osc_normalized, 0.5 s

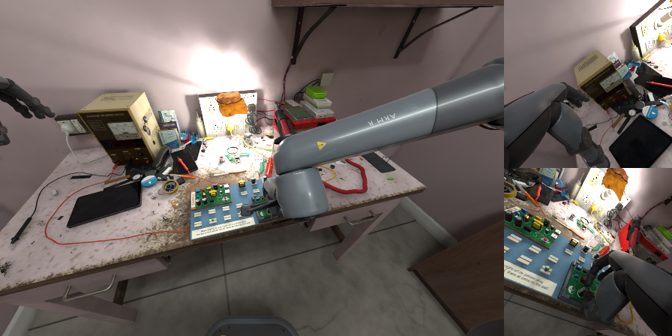R 404 -54 56, 0 0 -100, 100 7 0, 0, tips 17 34 107, 25 57 109, 6 44 64, -14 42 57. L 467 500 284, 0 0 -100, -98 -20 1, 96, tips 17 13 122, 29 -106 123, 6 -107 125, -18 -107 121. Base. Head 0 43. Camera 132 0 465, 73 0 -68, 0 -100 0

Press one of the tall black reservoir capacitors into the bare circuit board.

[0.008, -0.001, 0.021, 0.003, -0.032, 0.030, 1.00, 0.000, 0.000, 0.000, 0.000, 0.000, 0.000, 0.000, 0.000, 0.000, 0.000, 0.000, 0.000, 0.000, 0.000, 0.000, 0.000, 0.000, 0.000, -1.00, 0.000, 0.000, 0.000, 0.000, 0.000, 0.000, 0.000, 0.000, 0.000, 0.000, 0.000, 0.000, 0.000, 0.000, 0.000, 0.000, 0.000]
